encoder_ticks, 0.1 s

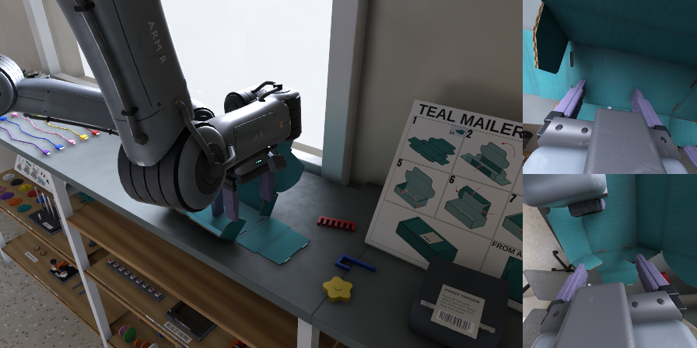R joints 4 5 -14 83 -70 -84 -3, 368 -130 72, -4 -1 -100, 100 -7 -4, 90. L joints 2 -6 -34 70 16 -75 15, 370 14 15, 0 0 -100, -6 -100 0, 84. Torso joints 710. Base. Camera -153 -593 565, 66 54 -52, 63 -78 -2
2089,2100,1893,2997,1250,1088,2015,90,2073,1977,1666,2850,2228,1193,2218,84,710,0,0,2048

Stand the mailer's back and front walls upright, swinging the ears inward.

2086,2136,1846,3005,1295,1133,2009,90,2070,1977,1671,2836,2224,1208,2218,84,708,0,0,2048
